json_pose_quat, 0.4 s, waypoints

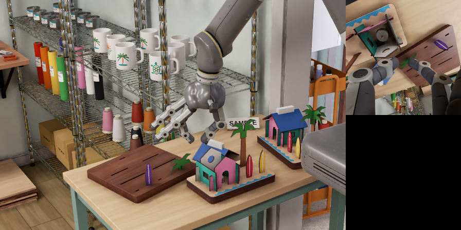R 473 260 163, 16 10 -98, 33 93 14, 17, tips 0 -21 176, 30 121 160, 0 19 178, -30 124 157. Camera -804 1005 837, 82 -43 -38, -48 -88 -4
{"arm": {"position": [0.473, 0.260, 0.163], "rotation": [0.069, 0.171, 0.981, 0.060], "gripper": 0.017, "thumb": [0.000, -0.021, 0.176], "index": [0.030, 0.121, 0.160], "middle": [0.000, 0.019, 0.178], "ring": [-0.030, 0.124, 0.157]}}

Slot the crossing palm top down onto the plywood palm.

{"arm": {"position": [0.511, 0.263, 0.163], "rotation": [-0.005, 0.368, 0.927, 0.071], "index": [0.030, 0.126, 0.155], "ring": [-0.030, 0.125, 0.157]}}
